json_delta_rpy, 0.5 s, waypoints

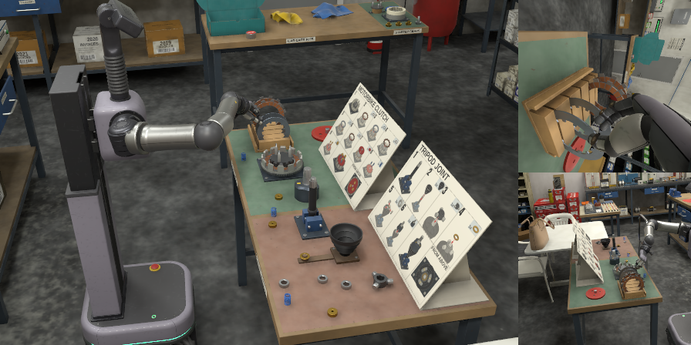R 532 111 127, 70 3 -71, -4 100 0, 14, tips 13 26 104, 20 53 105, 5 53 106, -9 34 55. Base. Camera 283 -1896 1123, 10 85 -52, 99 -13 -2

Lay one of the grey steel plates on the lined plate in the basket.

{"arm": {"position": {"x": 12.2, "y": 0.6, "z": -12.6}, "rotation": {"roll": -0.6, "pitch": 0.0, "yaw": 0.1}, "grip": 0.17, "thumb": {"thumb_x": -0.6, "thumb_y": 0.1, "thumb_z": -0.2}, "index": {"index_x": 0.0, "index_y": 0.1, "index_z": 0.0}, "middle": {"middle_x": 0.0, "middle_y": -0.2, "middle_z": -0.9}, "ring": {"ring_x": 0.0, "ring_y": 0.0, "ring_z": -0.6}}, "base": {"forward": 0.1, "left": -0.3, "turn_left": 0.0}}
